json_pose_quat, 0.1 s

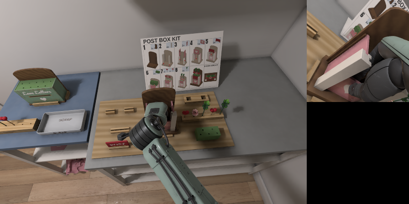R 583 64 911, 4 -20 -98, 94 -33 10, 0, tips 20 45 149, 22 69 151, 8 54 75, -13 51 68. Base. Camera 283 143 1506, 56 -12 -82, -28 -96 -5
{"arm": {"position": [0.583, 0.064, 0.911], "rotation": [0.095, 0.813, 0.572, -0.044], "gripper": 0.000, "thumb": [0.020, 0.045, 0.149], "index": [0.022, 0.069, 0.151], "middle": [0.008, 0.054, 0.075], "ring": [-0.013, 0.051, 0.068]}, "base": [0.000, 0.000, 0.000]}

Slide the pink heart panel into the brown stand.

{"arm": {"position": [0.583, 0.065, 0.912], "gripper": 0.003, "thumb": [0.021, 0.041, 0.148], "index": [0.022, 0.073, 0.150]}}
